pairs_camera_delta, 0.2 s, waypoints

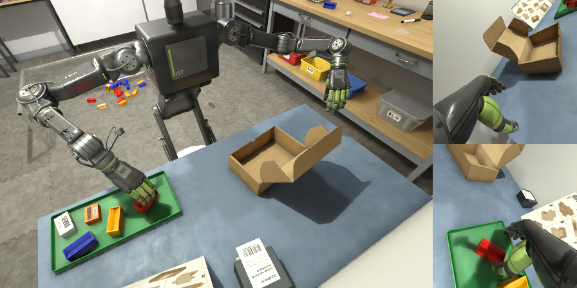R -257 155 770, 3 66 75, 92 27 -28, 69, tips 15 6 124, 21 89 125, 4 91 125, -12 92 121, -28 96 107. L 464 -170 943, 1 79 62, 19 -61 77, 80, tips 15 1 124, 21 -94 126, 4 -95 125, -13 -95 121, -28 -96 106. Base. Camera 760, -4 -67 -74

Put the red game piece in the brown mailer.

R: position x=+0 y=+6 z=+8 rotation rx=-0.1 ry=+0.1 rz=+0.0 grip=-9 thumb thumb_x=+0 thumb_y=+4 thumb_z=+0 index index_x=+0 index_y=-5 index_z=+0 middle middle_x=+0 middle_y=-5 middle_z=+0 ring ring_x=+0 ring_y=-5 ring_z=+0 little little_x=+0 little_y=-9 little_z=+3 | L: position x=+0 y=+0 z=+0 rotation rx=-0.1 ry=+0.0 rz=+0.0 thumb thumb_x=+0 thumb_y=+0 thumb_z=+0 index index_x=+0 index_y=+0 index_z=+0 middle middle_x=+0 middle_y=+0 middle_z=+0 ring ring_x=+0 ring_y=+0 ring_z=+0 little little_x=+0 little_y=+0 little_z=+1 | base forward=+0 left=+0 turn_left=+0.0
